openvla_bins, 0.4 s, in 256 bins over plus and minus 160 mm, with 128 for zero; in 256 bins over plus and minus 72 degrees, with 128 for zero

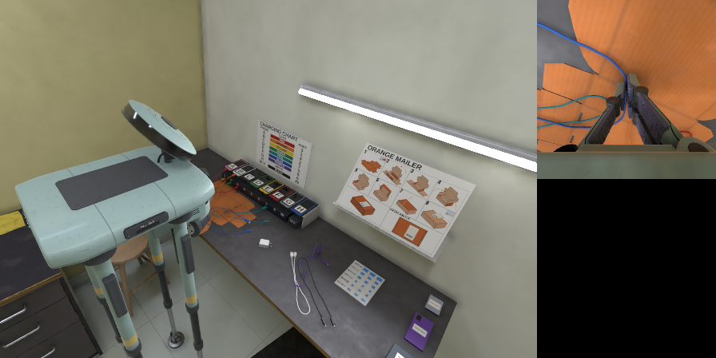R -358 191 1538, -7 84 54, -95 -22 22, 2. Base. Camera 1808, 8 -83 -55

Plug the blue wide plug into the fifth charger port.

127 131 130 128 128 128 49 128 128 128
